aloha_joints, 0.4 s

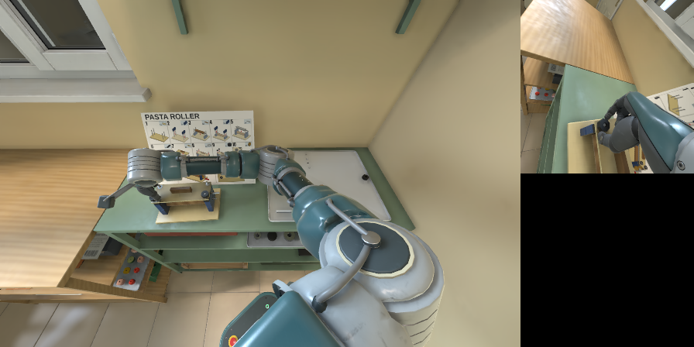R joints 61 25 -67 99 38 -78 46, 580 30 122, 0 -2 -100, 95 33 -1, 13, tips 14 28 124, 16 69 124, 7 44 68, -10 40 60, -22 41 54. Torso joints 721. Base. Head -39 50. Camera 113 -51 618, 50 -40 -77, -63 -78 0
[1.067, 0.434, -1.167, 1.731, 0.665, -1.369, 0.807, 0.14, 0.014, 0.028, 0.124, 0.016, 0.069, 0.124, 0.007, 0.044, 0.068, -0.010, 0.040, 0.060, -0.022, 0.041, 0.054, 0.721, 0.000, 0.000, 0.000, -0.680, 0.874]

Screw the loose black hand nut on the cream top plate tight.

[1.102, 0.501, -1.163, 1.636, 1.055, -1.128, 0.157, 0.00, 0.016, 0.040, 0.122, 0.016, 0.061, 0.124, 0.007, 0.043, 0.072, -0.010, 0.041, 0.064, -0.021, 0.040, 0.057, 0.721, 0.000, 0.000, 0.000, -0.679, 0.874]
